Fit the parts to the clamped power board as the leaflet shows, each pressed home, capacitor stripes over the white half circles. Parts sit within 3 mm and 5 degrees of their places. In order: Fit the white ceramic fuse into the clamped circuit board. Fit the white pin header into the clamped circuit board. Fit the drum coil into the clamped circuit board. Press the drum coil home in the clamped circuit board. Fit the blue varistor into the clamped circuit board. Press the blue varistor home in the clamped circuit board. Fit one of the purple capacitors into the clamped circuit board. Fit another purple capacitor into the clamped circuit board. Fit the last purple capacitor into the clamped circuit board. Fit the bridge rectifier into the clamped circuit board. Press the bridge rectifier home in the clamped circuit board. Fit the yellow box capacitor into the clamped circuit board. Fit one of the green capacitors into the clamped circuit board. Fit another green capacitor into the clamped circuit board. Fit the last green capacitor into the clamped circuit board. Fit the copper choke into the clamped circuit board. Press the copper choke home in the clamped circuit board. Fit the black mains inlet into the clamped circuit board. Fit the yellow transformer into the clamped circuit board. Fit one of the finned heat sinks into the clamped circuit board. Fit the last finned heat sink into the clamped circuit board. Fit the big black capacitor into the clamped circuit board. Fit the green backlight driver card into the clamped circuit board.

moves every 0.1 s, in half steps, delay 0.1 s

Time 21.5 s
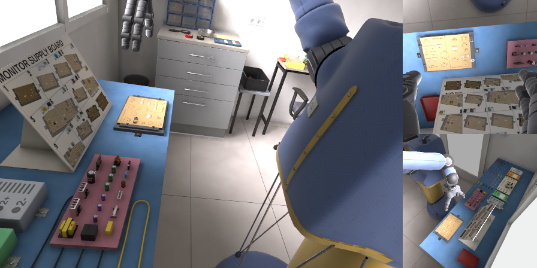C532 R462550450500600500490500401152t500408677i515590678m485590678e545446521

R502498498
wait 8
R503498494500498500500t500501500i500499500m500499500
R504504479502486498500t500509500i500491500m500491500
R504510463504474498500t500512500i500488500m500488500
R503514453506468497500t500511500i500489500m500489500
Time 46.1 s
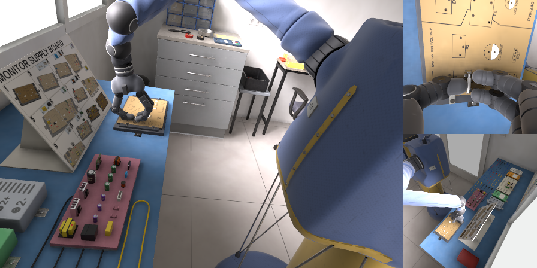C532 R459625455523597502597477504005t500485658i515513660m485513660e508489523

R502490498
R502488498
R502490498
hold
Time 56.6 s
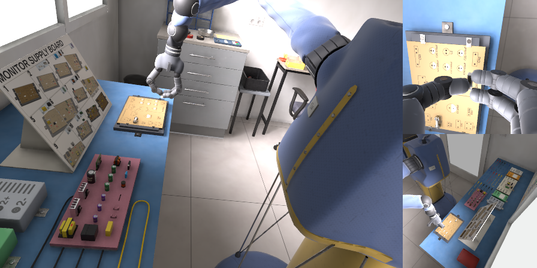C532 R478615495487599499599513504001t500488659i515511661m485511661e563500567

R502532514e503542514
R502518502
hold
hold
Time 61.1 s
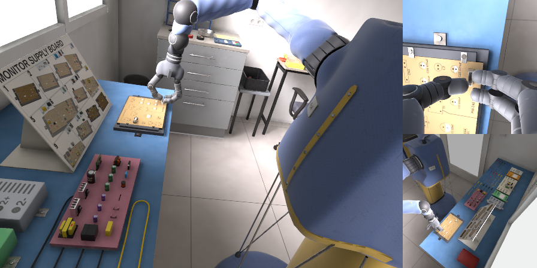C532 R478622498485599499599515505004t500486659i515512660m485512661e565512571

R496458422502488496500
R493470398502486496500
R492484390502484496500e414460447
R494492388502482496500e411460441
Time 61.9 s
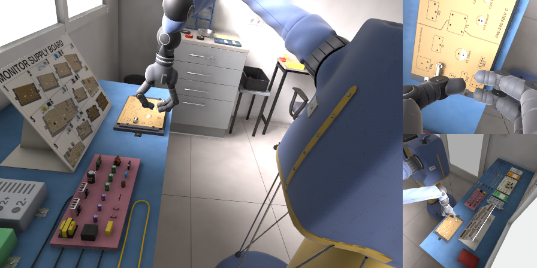C532 R475614458491600500595509528011t500482659i515516661m485517661e533495550

R494498388500478496500e421482422
R494496388502478496500e423484418
R494496388502476496500e426490413
R494498388502476496500e430492411
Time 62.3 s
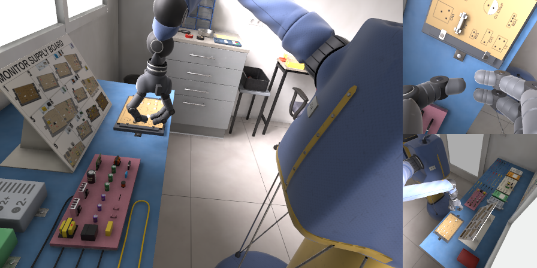C532 R474614434494600501590505544011t500482659i515516661m485517661e514490530

R494498388500478496500e436492408
R494498390500480496500
R494498390502480496500
R494498388502480498500e447498399
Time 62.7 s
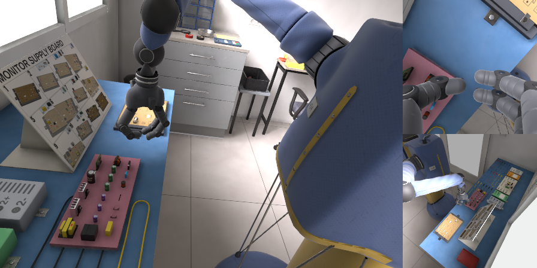C532 R472614410497600501581502558011t500482659i515516661m485517661e499487509

R494498388500480498500e455496400
R494498390500482498500
R495502398500486498500
R496510412500488498500
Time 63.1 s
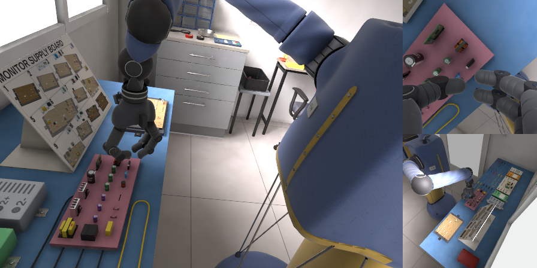C532 R471614387499600502573499569011t500482659i515516661m485517661e489486485

R496518426500490498500
R499524452500494500500e481516452
R501524474500496500500
R501514490
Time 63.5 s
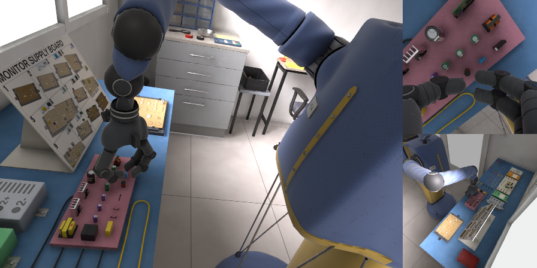C532 R470619373501600503568497573011t500482659i515516661m485517661e483489469

hold
hold
hold
R504506496
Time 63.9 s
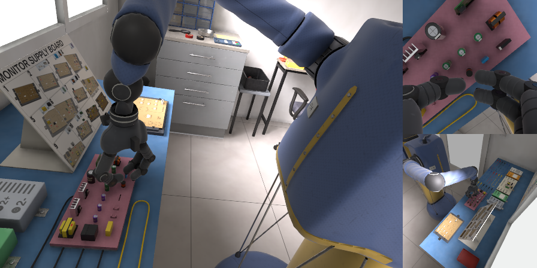C532 R470620373501600503568497573011t500482659i515516661m485517661e482490468

R504512496
R504520498
R502522500
R502524500
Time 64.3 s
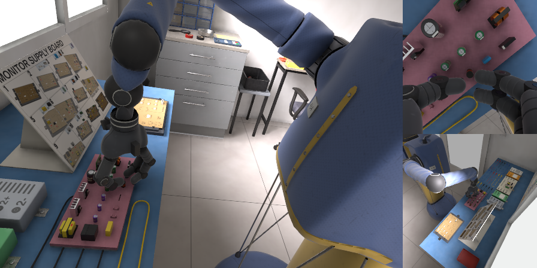C532 R470624372501600503568497574011t500482659i515516661m485517661e481492467

R502520498
R502516498
R502512498
hold
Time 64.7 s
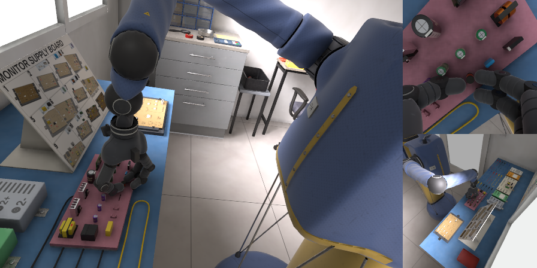C532 R470628372501600503568497573011t500482659i515516661m485517661e480495467

R502500500
Rt500505500i500495499m500495499
Rt500506500
Ri500495500m500495500
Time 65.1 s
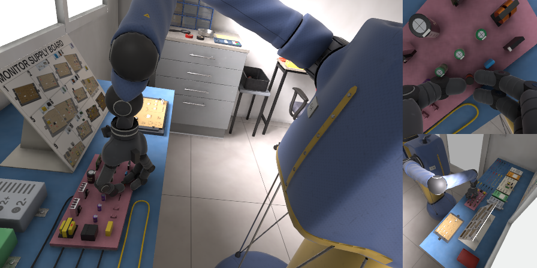C532 R470629373501600503568498573007t500485658i515514660m485515660e479496467

Rt500499500i500501500m500495500
Ri500500499
Rt500500499i500498499m500500499
Rt500502499i500496499m500500499
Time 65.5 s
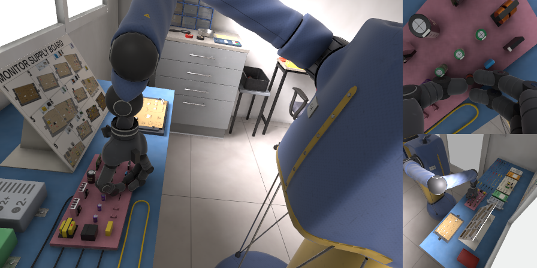C532 R470629373501600503568498573004t500485658i515514660m485509660e479496467

Rt500504499i500496499m500499499
hold
R502498498
Ri500496498
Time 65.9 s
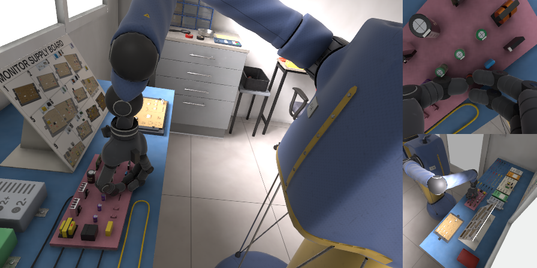C532 R470629373501600503568498573002t500486658i515513660m485509659e479496467

hold
hold
R502496498
R502492498
R502488498
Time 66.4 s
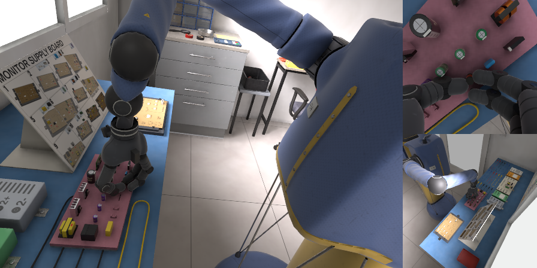C532 R470628373501600503568498573002t500486659i515513660m485508659e479496467

R502482498i500497499
R502478498t500502499m500501501
R502476498
R502484498
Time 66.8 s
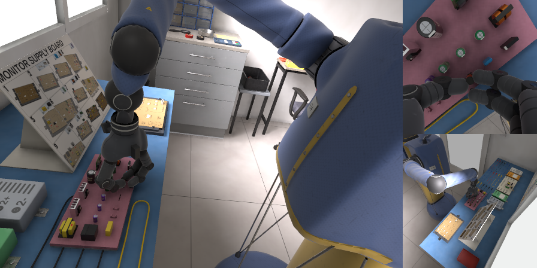C532 R470625373501600503568498573002t500486659i515513660m485509659e480494467

hold
R502498498
hold
R502494500
R500476504
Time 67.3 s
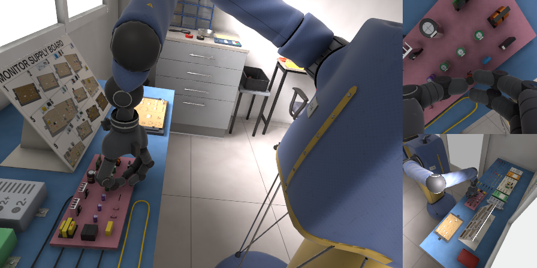C532 R470623373501600503568497573002t500486659i515513660m485509660e481493468

R502458514e516472520
R501454544e525468550
R498460577500502500500e533474581
R497474599
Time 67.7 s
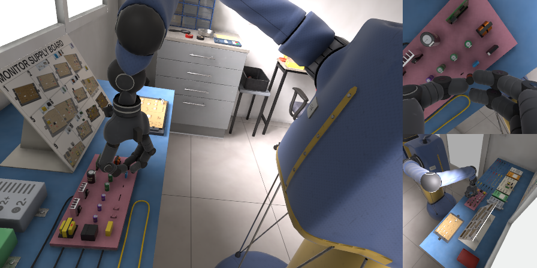C532 R470616380500600503568498573002t500486659i515513660m485509660e484487473

R496488607500502500500
R496496609500504500500
R496496611e545504602
R496496611500502500500e551502599
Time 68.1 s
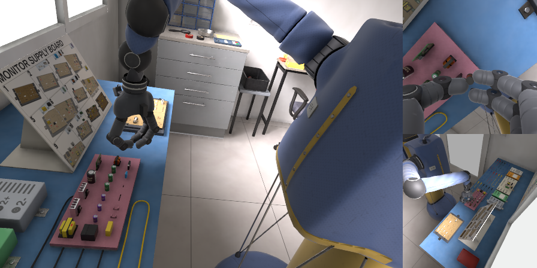C532 R469614403500600501570499572002t500486659i515513660m485509660e493486495

R498498609500504502500e555506597
R498498609e556510592
R496498611502504500500e558512590
R496496611e562512586
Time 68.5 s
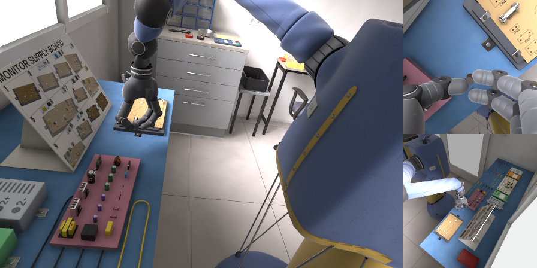C532 R467613427499600501571500570002t500486659i515513660m485509660e505487517

R498498609500504500500t500503498m500499499e565514583
R498498609i500496499e567516581
R496496611500504502500e568518575
R496498611e568520569
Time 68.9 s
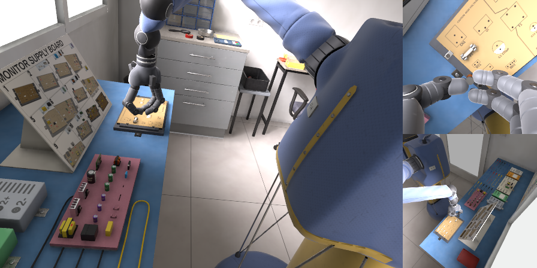C532 R466613452499600500573501569002t500486659i515513661m485508659e519489535

R496498611502504502500t500504498i500496498e567522565
R496498611e567524561
R498498609502502500500e567524557
R497504607500502500500e562526550
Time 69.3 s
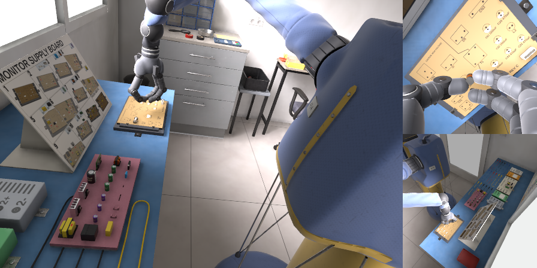C532 R465614476499600499574501567001t500487659i515513661m485508659e534494550

R497512601e555528544
R497524585502502502500
R499534564
R500536534502502500500
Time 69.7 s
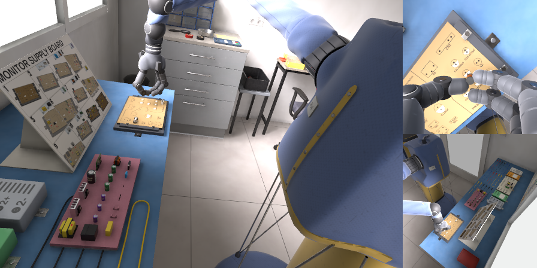C532 R464618497498600499575502566001t500487659i515513661m485508659e547499560

R501532510t500503498
R502518500
R502504498t500502499i500497499m500501501
hold
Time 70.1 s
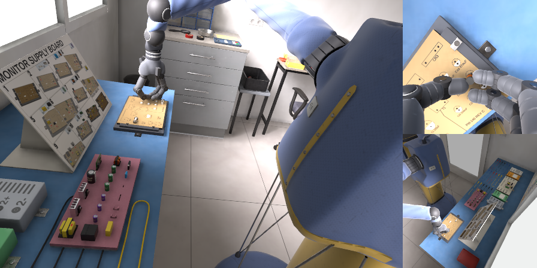C532 R464624500499600499576501565001t500487659i515513661m485508659e547504561

hold
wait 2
R500494498
hold
hold
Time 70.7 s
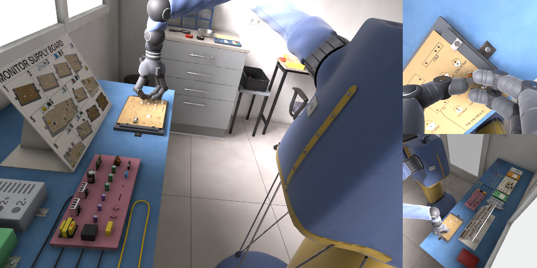C532 R464624500499600499576502565002t500487659i515513661m485509660e547504561

hold
R502500498500502502500
R504502498502504504500
R504502498
R504502498
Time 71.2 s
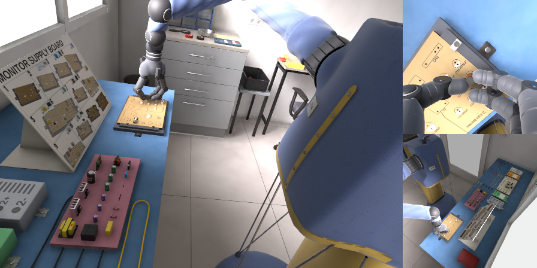C532 R464624500497600500577502564002t500487659i515513661m485509660e547504562

R502502498
R502502498
R502502498
hold
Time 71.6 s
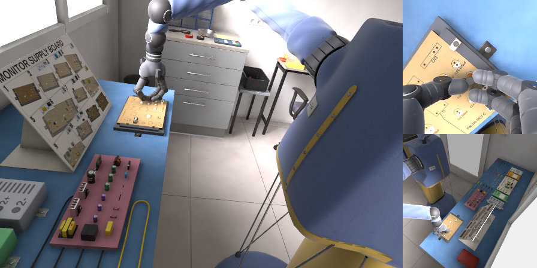C532 R464625500497600500577502564002t500487659i515513661m485509660e547504562

hold
R502498498
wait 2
R502498498498488500500e504498502
R504498500498478500500t500501499i500498499
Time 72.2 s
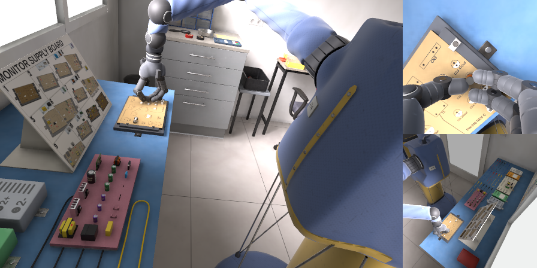C532 R464626500497600500576502565002t500487659i515513661m485509660e547505562

R504498500500482500500i500499500
Rt500499500i500501500m500501500
Rt500498500i500502500m500503500
Rt500496500i500504500m500504500
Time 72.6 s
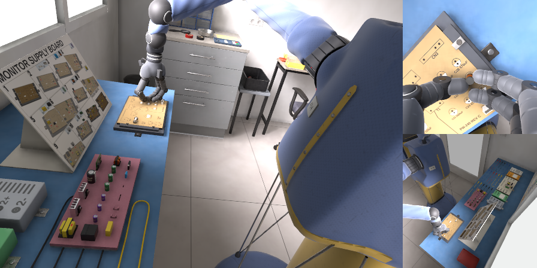C532 R464626500497600499569502572003t500486659i515514661m485509660e548504562

R502496498
Rt500498500i500502500m500504500
Ri500500499
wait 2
Rt500501500i500499500
